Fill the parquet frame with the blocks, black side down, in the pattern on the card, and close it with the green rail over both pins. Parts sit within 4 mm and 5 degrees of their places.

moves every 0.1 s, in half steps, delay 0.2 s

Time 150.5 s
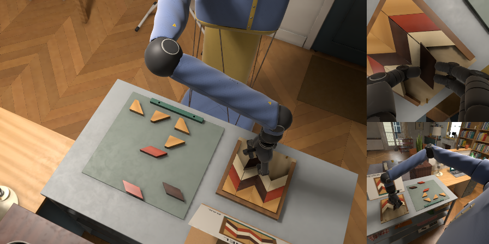C561 R582838393500600500476500597028t500473659i515524660m485524660e486707427

R584498483498488499500
R561498487498492499500
R534498494498496499500
R518498498498498499500
R506498500
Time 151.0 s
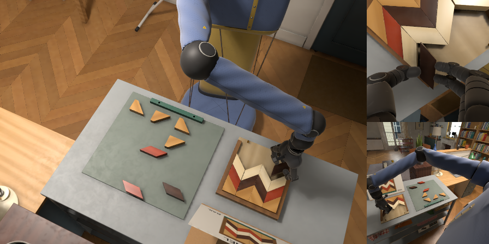C561 R605838387500600500466500594028t500473659i515524660m485524660e513708425

R501500503
R499502502
hold
hold
hold
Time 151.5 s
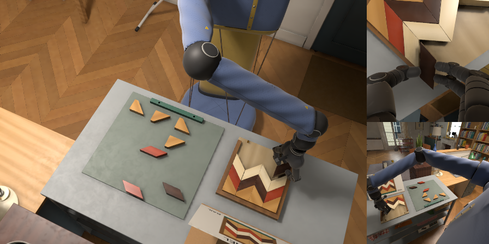C561 R607839387500600499465501594028t500473659i515524660m485524660e515709425

hold
hold
R499498502
R497498501
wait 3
R503504503
R503512503
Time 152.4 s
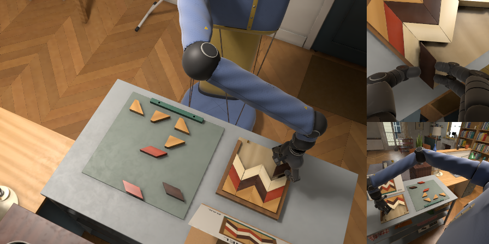C561 R606839387500600499465501594028t500473659i515524660m485524660e514709425

R501516503
R498518499
R500516494
R501514492
R502508494
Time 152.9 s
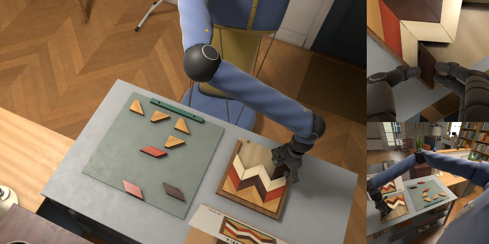C561 R606843387500600499465500594028t500473659i515524660m485524660e515712425

R501504498
hold
hold
hold
Rt500503499i500497499m500497499
Rt500499500i500499500m500499500
